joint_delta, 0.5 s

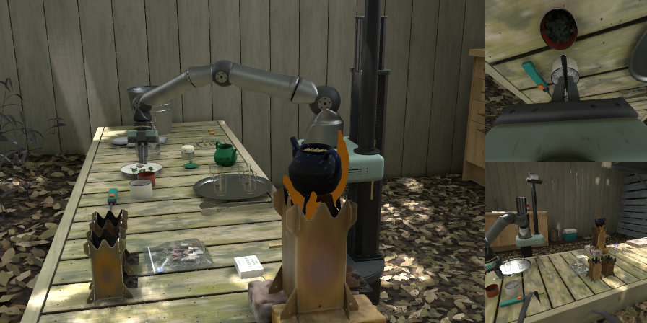R joints 16 69 -12 48 31 70 66, 709 -187 124, 5 30 -95, -99 17 0, 6. Torso joints 308. Base. Camera 645 1823 679, -16 -95 -28, -99 17 -2

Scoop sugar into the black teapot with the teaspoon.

R500499500502500499500494 B498591501
